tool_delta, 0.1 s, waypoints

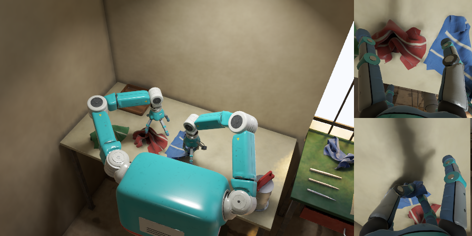R 76 1352 1098, 1 100 -1, -100 1 6, 0, tips 0 -1 122, 75 0 122, 0 11 121, -75 0 122. L -107 1314 1249, 0 100 -1, 80 0 61, 126, tips 0 73 123, 92 0 112, 0 -73 123, -96 0 108. Base. Camera 1460, 0 71 71, 100 0 0

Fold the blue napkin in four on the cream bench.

R491510450500500498500t500521484i500500500m500472480r500500500 L510495485500500481500t500500499i504500496m500500500r501500501 B500500501
